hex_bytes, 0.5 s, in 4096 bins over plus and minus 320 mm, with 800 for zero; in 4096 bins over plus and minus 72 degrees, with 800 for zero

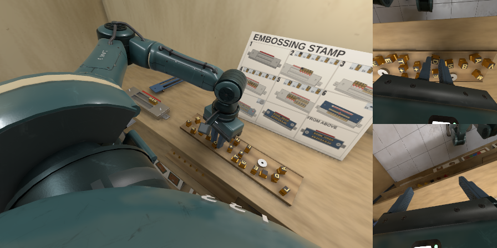R 438 180 -236, 0 100 0, -65 0 76, 110. L 100 405 302, 0 100 0, -56 0 83, 19. Base. Head 49 47. Camera 438, 0 73 68, 100 0 0

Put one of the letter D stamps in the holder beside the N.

80080080080080080000080080180080B808800FFF800800800800800
